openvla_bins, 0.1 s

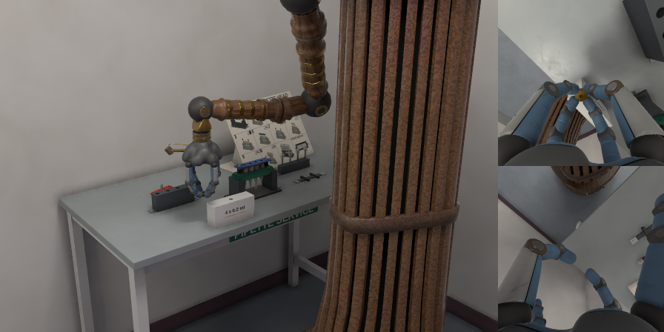R 498 -112 2390, 2 94 35, -62 -27 74, 32, tips 0 -25 163, 146 0 157, 0 26 163, -146 0 157. L -151 84 2017, 1 94 35, -69 -25 68, 19, tips 0 20 179, 19 1 179, 1 -18 179, -19 0 178. Base. Camera 909, -1 -94 -35

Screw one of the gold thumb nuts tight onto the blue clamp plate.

128 128 128 128 128 128 42 128 128 128 128 128 128 128 128 128 128 128 128 139 119 140 128 125 126 5 128 128 128 128 128 128 128 128 128 128 128 128 128 128 128
